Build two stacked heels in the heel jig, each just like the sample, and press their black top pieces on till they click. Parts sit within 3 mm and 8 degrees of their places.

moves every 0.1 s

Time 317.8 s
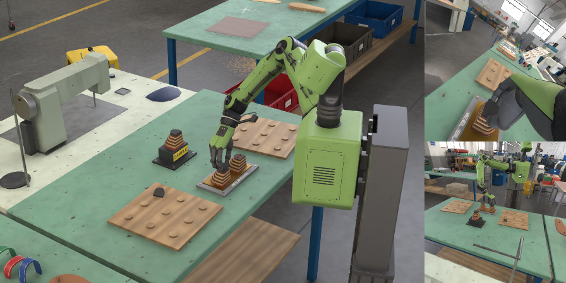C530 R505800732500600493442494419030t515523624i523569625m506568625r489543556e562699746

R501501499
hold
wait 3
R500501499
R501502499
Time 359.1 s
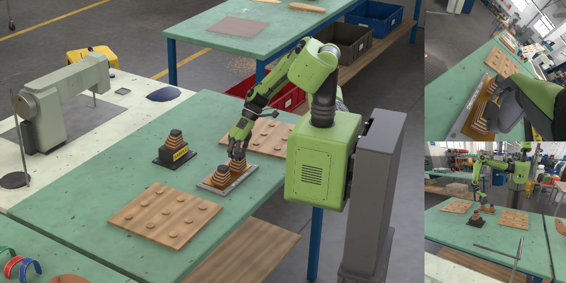C530 R521801753490599507438499421048t513514624i525576625m505576625r490541558e579700747

R490470490492497500500t502487500i499516500m501516500r500497507
R481457479491496500500t501493500r500499506
R478450470492496499500t501498500m500503500
R481450467493496497500
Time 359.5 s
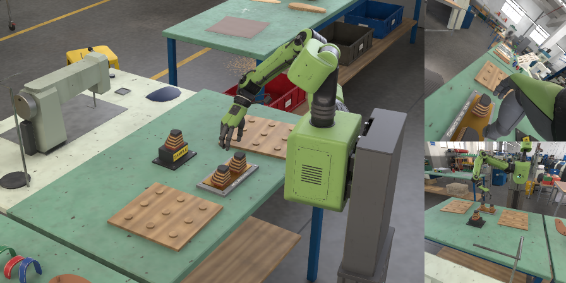C530 R513783743491599494443490419070t515504624i524589625m506589625r490540565e578692744

R488460472495497497500r500501501
R494474482497498498500
R498488492
R500496498499500500500
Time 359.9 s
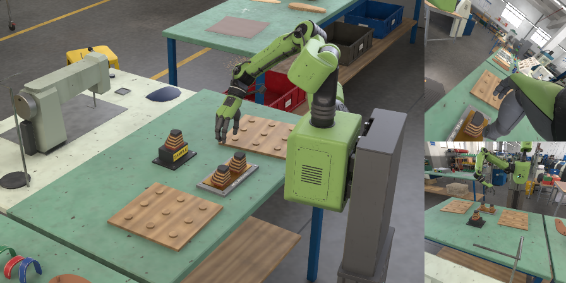C530 R510773737494599490445489418070t515504624i524589625m506589625r490540566e576684741

hold
hold
hold
hold
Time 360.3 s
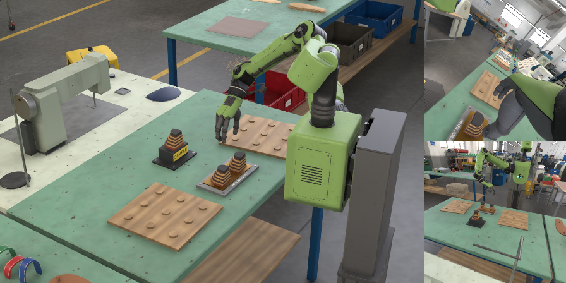C530 R510773737494599490444488418070t515504624i524589625m506589625r490540566e576685741

hold
hold
hold
R500500499
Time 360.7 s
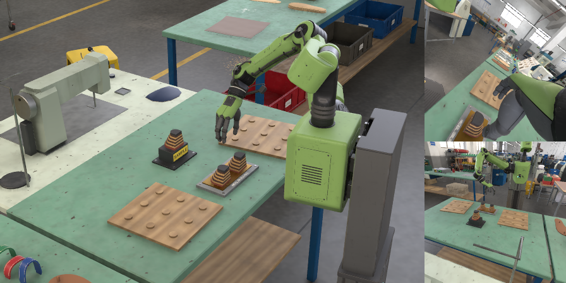C530 R510773737494599490444488418070t515504624i524589625m506589625r490540566e576685741

done
